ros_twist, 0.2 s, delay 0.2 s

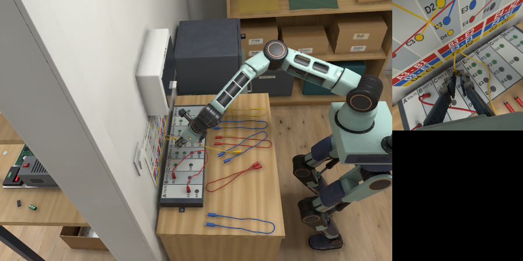R 748 55 885, 53 -19 -83, -34 -94 0, 13. Base. Camera 506 942 2005, 12 -65 -75, -99 -7 -10

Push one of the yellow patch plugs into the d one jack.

twist: {linear: {x: 0.001, y: -0.001, z: -0.026}, angular: {x: 0.00, y: 0.00, z: 0.00}}
gripper: {position: 0.000}
cmd_vel: {linear: {x: 0.000, y: 0.000}, angular: {z: 0.00}}
